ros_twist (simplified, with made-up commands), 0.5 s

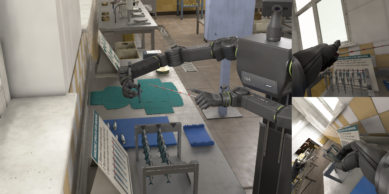R 559 -333 258, -23 97 -12, 97 22 -14, 13, tips 13 27 104, 20 53 105, 6 52 105, -9 35 47, -18 35 43. L 508 -28 286, 59 -60 -54, -73 -13 -67, 0, tips 45 -84 66, 19 -39 47, 4 -37 44, -11 -35 39, -24 -37 42. Base. Camera 1448 952 890, -54 -75 -39, -80 59 -2

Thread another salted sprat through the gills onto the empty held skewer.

right_twist: {linear: {x: -0.012, y: 0.073, z: 0.028}, angular: {x: 0.28, y: -0.18, z: 0.00}}
right_gripper: {position: 0.000}
right_thumb: {thumb_x: 0.000, thumb_y: 0.000, thumb_z: 0.000}
right_index: {index_x: 0.000, index_y: 0.000, index_z: 0.000}
right_middle: {middle_x: 0.000, middle_y: 0.000, middle_z: 0.000}
right_ring: {ring_x: 0.000, ring_y: 0.000, ring_z: 0.000}
right_little: {little_x: 0.000, little_y: 0.000, little_z: 0.000}
left_twist: {linear: {x: 0.000, y: 0.000, z: 0.000}, angular: {x: 0.00, y: 0.00, z: 0.00}}
left_gripper: {position: 0.000}
left_thumb: {thumb_x: 0.000, thumb_y: 0.000, thumb_z: 0.000}
left_index: {index_x: 0.000, index_y: 0.000, index_z: 0.000}
left_middle: {middle_x: 0.000, middle_y: 0.000, middle_z: 0.000}
left_ring: {ring_x: 0.000, ring_y: 0.000, ring_z: 0.000}
left_little: {little_x: 0.000, little_y: 0.000, little_z: 0.000}
cmd_vel: {linear: {x: 0.000, y: 0.000}, angular: {z: 0.000}}
